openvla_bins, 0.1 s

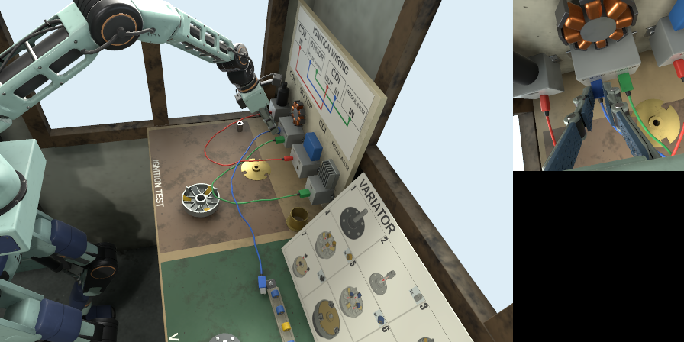R 50 -142 1112, 40 53 74, 25 72 -65, 17. Base. Camera 796, 9 -69 -72

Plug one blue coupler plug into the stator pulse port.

127 128 128 128 128 128 0 128 128 128
